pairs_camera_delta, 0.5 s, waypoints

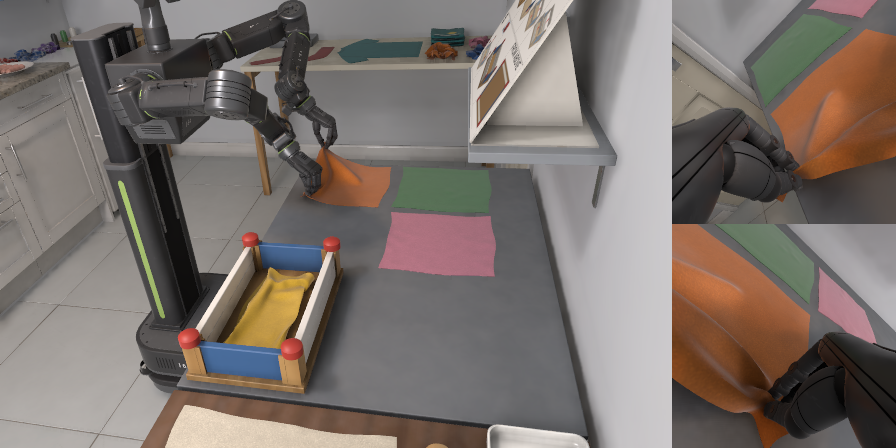R -65 -97 1495, 7 85 52, 90 17 -40, 0, tips 14 28 103, 18 40 105, 3 37 105, -10 38 102, -23 40 92. L -31 -240 1606, 6 85 52, -98 -5 21, 0, tips 13 -33 105, 18 -43 106, 3 -44 105, -10 -39 102, -23 -40 92. Base. Camera 713, -7 -85 -52

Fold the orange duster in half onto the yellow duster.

R: position x=-4 y=-31 z=-27 rotation rx=-0.2 ry=-3.7 rz=-2.1 thumb thumb_x=+3 thumb_y=+26 thumb_z=-12 index index_x=-3 index_y=-16 index_z=-9 middle middle_x=+1 middle_y=-7 middle_z=-4 ring ring_x=+0 ring_y=+0 ring_z=+0 little little_x=+0 little_y=+1 little_z=+0 | L: position x=+0 y=+0 z=+0 thumb thumb_x=+4 thumb_y=-32 thumb_z=-17 index index_x=-2 index_y=+18 index_z=-9 middle middle_x=+1 middle_y=+8 middle_z=-3 ring ring_x=+0 ring_y=+0 ring_z=+0 little little_x=+0 little_y=+0 little_z=+0 | base forward=+0 left=+0 turn_left=+0.0
